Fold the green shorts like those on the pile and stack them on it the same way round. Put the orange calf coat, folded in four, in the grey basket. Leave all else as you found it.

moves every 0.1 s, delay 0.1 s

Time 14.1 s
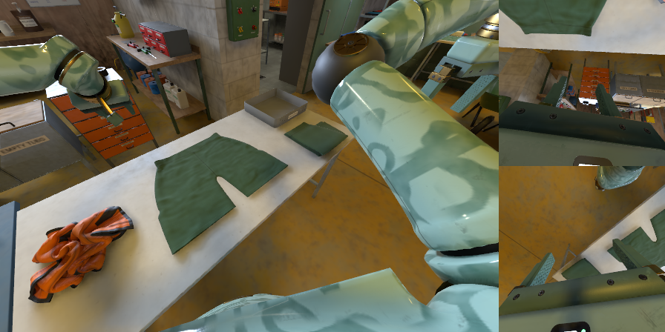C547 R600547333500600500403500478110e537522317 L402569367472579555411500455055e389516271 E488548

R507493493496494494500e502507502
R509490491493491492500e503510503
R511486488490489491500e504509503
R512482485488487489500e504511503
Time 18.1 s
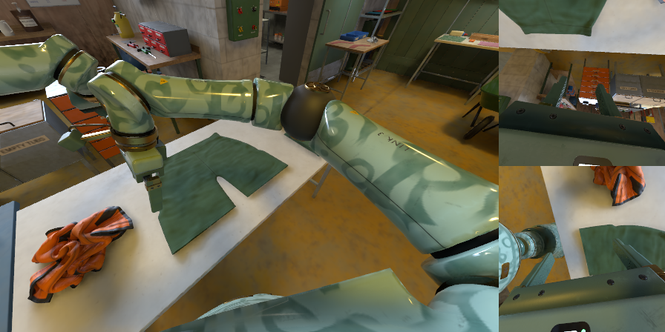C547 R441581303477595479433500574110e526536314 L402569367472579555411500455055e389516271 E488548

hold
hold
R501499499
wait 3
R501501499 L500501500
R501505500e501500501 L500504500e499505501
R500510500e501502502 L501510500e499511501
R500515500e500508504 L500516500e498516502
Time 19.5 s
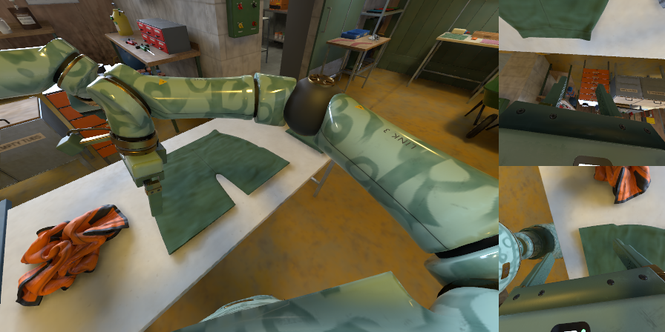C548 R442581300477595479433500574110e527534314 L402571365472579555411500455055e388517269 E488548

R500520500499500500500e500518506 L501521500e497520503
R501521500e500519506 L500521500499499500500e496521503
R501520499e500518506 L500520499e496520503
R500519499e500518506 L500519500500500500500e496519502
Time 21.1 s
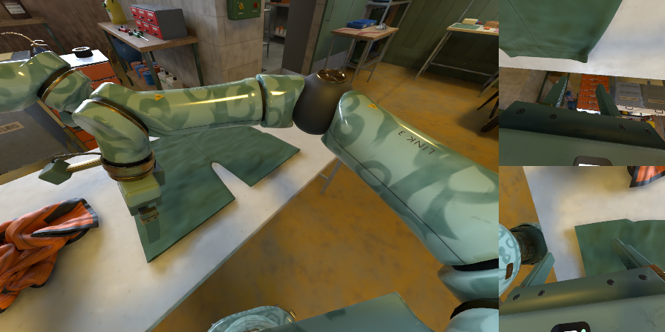C547 R445582287477595479433501575110e529532312 L405572351472579554411500455055e383518260 E488548

R501518499e499516507 L500517499e495519502
R501517499e499516507 L500516499e495519502
R500516499e499515507 L500515499e495518502
R500514499e498514507 L501513499e495518502
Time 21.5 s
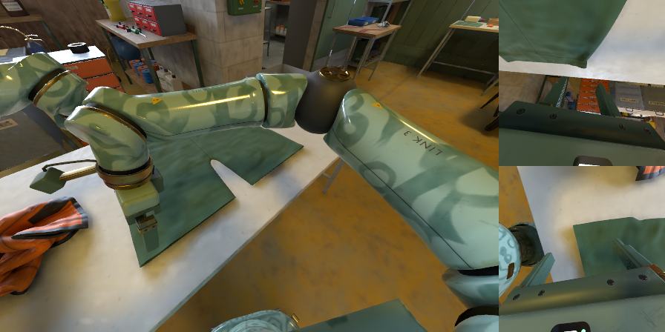C547 R446582284477595479433501575110e529530310 L406571348472579554411500455055e382517258 E488548

R500510499e498510507 L501509499e495516502
L501503499501500500500
R501500499501499500500 L500499499
hold
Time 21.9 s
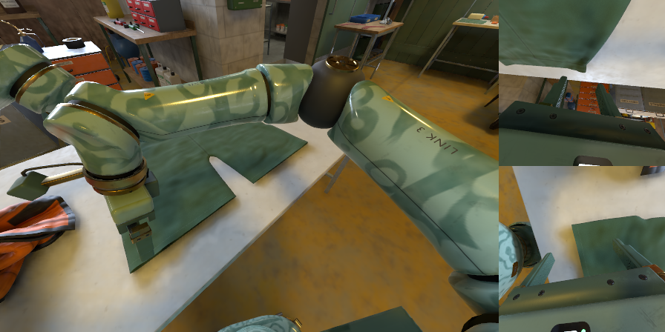C548 R447579279477595479433501575110e529526309 L407568343472579554411500454055e381515254 E488548

hold
hold
R498503500500500500494 L498505505
R496505498500500500481 L496509510
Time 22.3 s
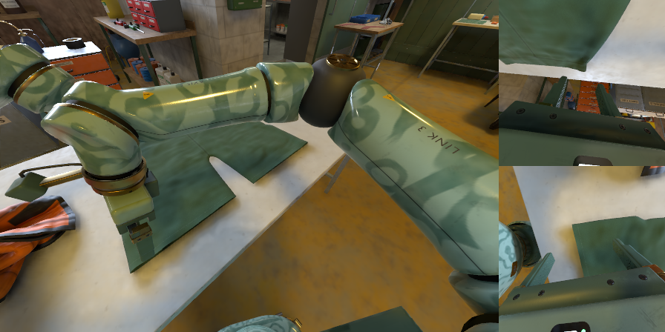C548 R447579280477595479433500574110e529526309 L407568344472579555411500455055e381516255 E488548

R493508498 L492514517
R492510498500500501487 L490518523
R491511498 L489520525
R491511498500501500487 L489520525500500500500
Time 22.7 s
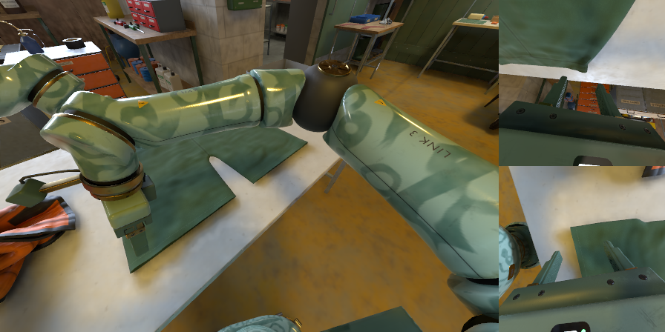C547 R444582279477595479433500574078e527528308 L404573351472579555411500455055e383519258 E488548

R491511498 L489519524
R491511498500500500487 L489520524
R491511497 L489520525
R491510498500500501494 L490519524500500500500
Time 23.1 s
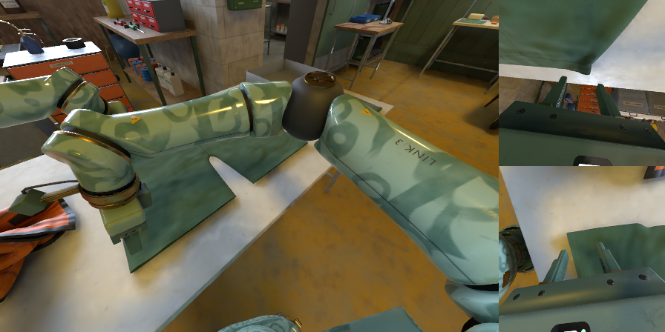C547 R440587278477595479433500574052e522531306 L399582362472579554411500455055e388526267 E488548

R492508498 L491515520
R495506499 L494511514
R497503499 L497505507
L499502502
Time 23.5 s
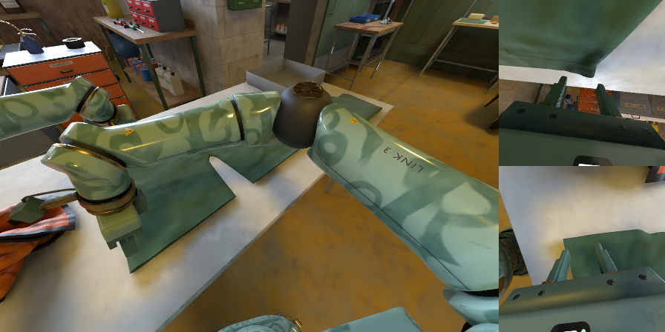C548 R437590278477595479433500574046e521533305 L395588370472579554411500454055e392530271 E488548

hold
hold
R500502498 L499502501
R499506496 L499505503
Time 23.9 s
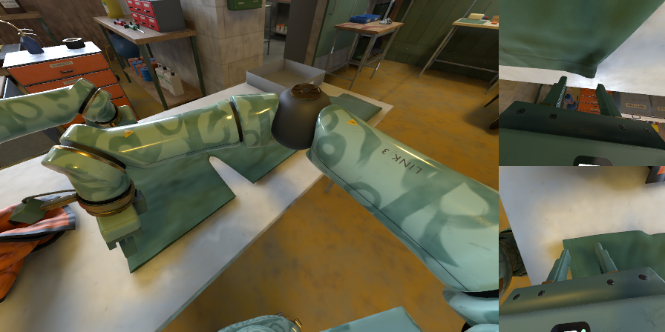C547 R436591278476595479433500574046e520533305 L395589370472579555411500455055e392531272 E488548

R498510494 L498510504
R497512493 L497513505
R497513492 L496515506
R497513492 L496513506
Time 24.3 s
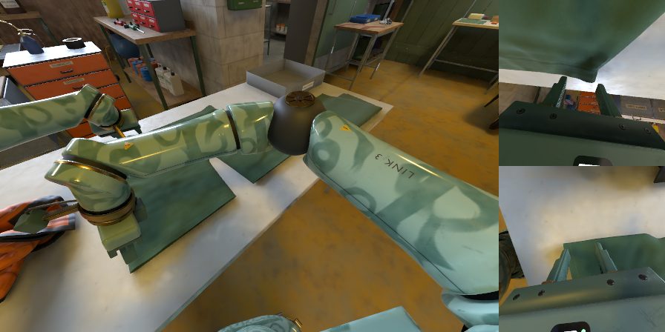C547 R435595275477595479433500574046e519535304 L394593373472579554411500455055e394533273 E488548

R498511493 L497511505
R498508494500500499500 L498508504
hold
R500501499 L499501500
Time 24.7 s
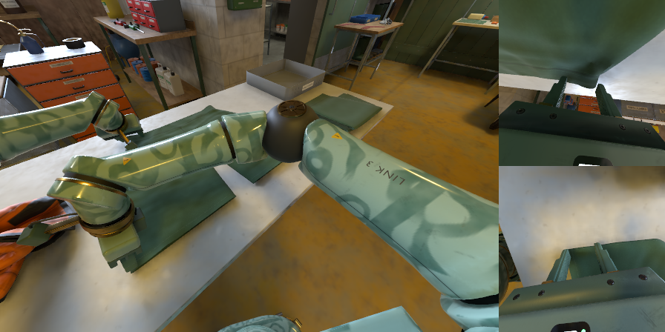C548 R434599273477595479433500574046e517538303 L392598375472579555411500455055e396537275 E488548

hold
L500499499
hold
L500500499
L500502499
L500503500
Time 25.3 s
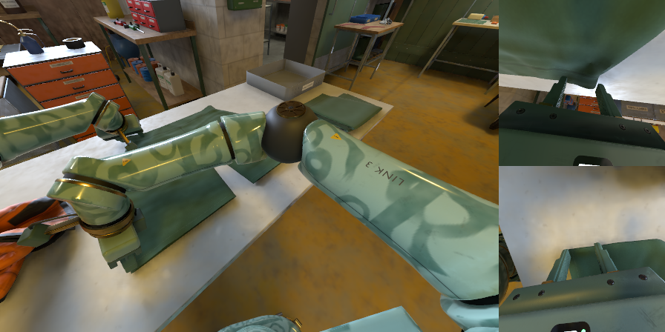C547 R434599273477595479433500574046e517538302 L392598375472579555411500455055e396538275 E488548

L500503500
L501503499
L501503499
L500503499
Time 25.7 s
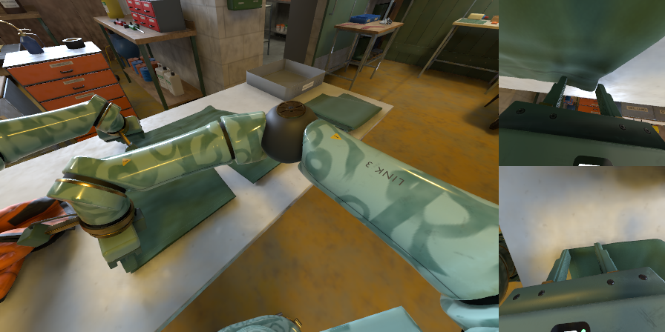C547 R434599273477595479433500574046e517538302 L392600375472579555411500454055e397538275 E488548

L500503500
L500503500
L501503500
L500503499
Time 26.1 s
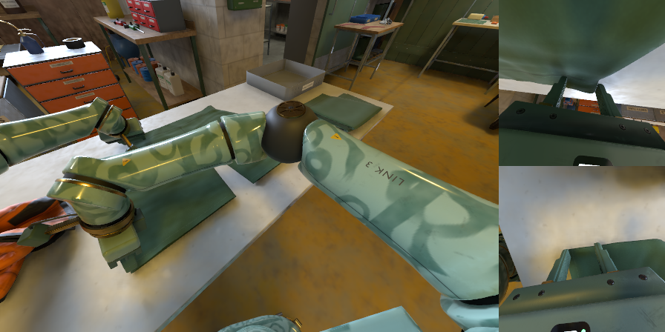C547 R434599273477595479433500575046e517538303 L392601375472579555411500455055e397539275 E488548

L500503499500500501496
hold
hold
hold
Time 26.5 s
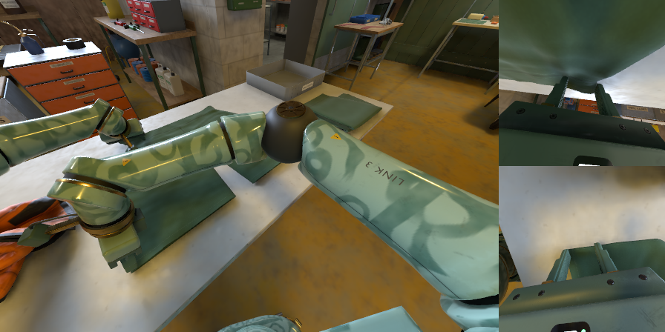C547 R434599273477595479433500574046e516538303 L392601375472578555411500455051e397540276 E488548

L500504499499500500496
L500503499
L499503499499500500496
hold
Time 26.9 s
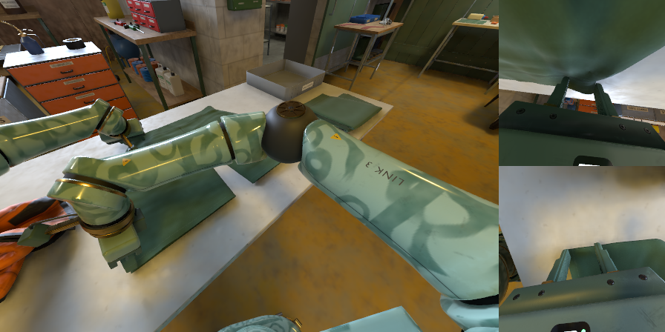C547 R434599273477595479433500574046e516538303 L393601375472579555411500455044e397540276 E488548

L499503499499500501496
hold
L499503499500500500495
hold
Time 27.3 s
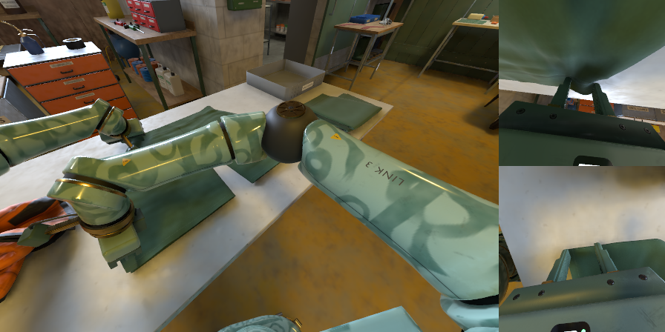C547 R434599273477595479433500574046e516538303 L393601375472578555411500455035e397540276 E488548

L498503499499499500496
hold
L498503499499500501496
hold
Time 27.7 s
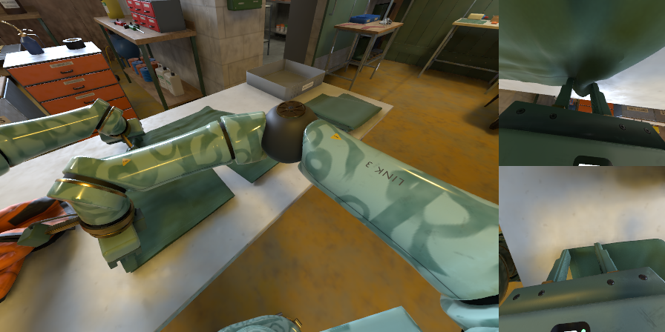C547 R434599273477595479433500574046e516538303 L393601375473579555411501455028e397540275 E488548

L498504499499500501495
hold
L499503499499499500496
hold
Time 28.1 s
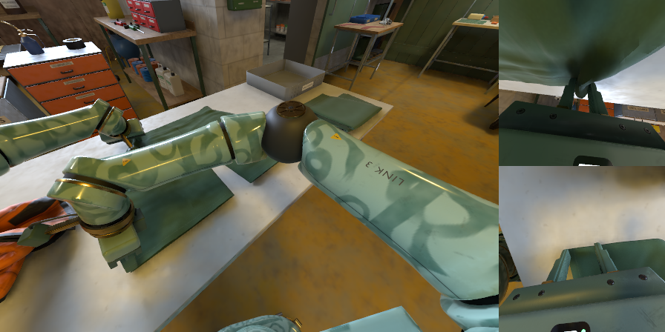C547 R434599273477595479433500574046e516538303 L393601375472578556411500455020e397540276 E488548

L498503499499500500496
hold
L498503499500500501497
hold
